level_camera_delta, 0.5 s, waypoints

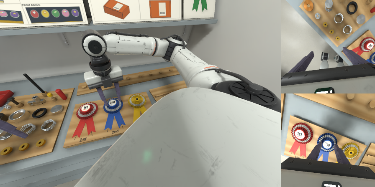R -137 353 295, 0 100 0, 89 0 46, 54. L -377 282 40, 0 100 0, 35 0 94, 128. Base. Head -52 46. Camera 415, 0 72 70, 100 0 0

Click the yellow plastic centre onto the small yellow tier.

R694489537500547500500 L500500500 B500500500 E500500
